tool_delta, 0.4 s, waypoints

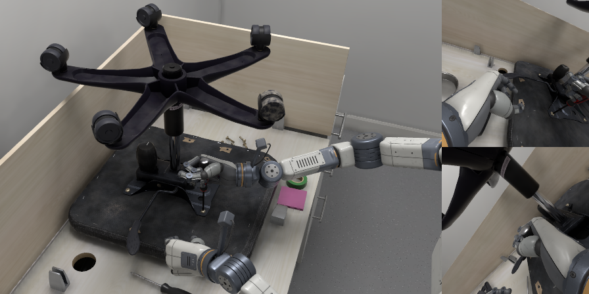R -66 824 882, -76 -1 -65, -65 -2 76, 0, tips 18 63 109, 22 43 68, 6 39 66, -10 34 62, -26 36 63. L -55 895 758, -2 57 82, 100 0 3, 15, tips 15 -26 125, 15 -68 125, 7 -43 74, -10 -40 66, -21 -39 59. Camera 1033, 2 63 78, 100 -3 0

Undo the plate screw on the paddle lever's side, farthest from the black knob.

R490489497518500501500t501514490i498501495m498503498r501503498l500501499 L500499501500500500500t500500500i500500501m500500500r500500500l500500500
